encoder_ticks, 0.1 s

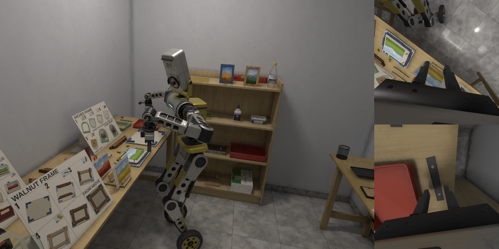R joints 99 118 -114 75 -90 73 -20, 122 -695 36, 0 0 -100, -37 -93 0, 36. L joints 80 86 -63 110 111 -103 17, 338 368 238, -5 -26 -96, 19 95 -27, 36. Torso joints 400. Base. Camera 611 1634 846, -34 -88 -34, -94 34 6
3172,3388,753,2899,1028,2882,1816,36,2959,3025,1333,3296,3307,882,2243,36,400,0,0,2048

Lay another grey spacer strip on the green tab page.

3173,3388,749,2896,1029,2878,1814,36,2959,3024,1333,3296,3307,881,2243,36,400,0,0,2048
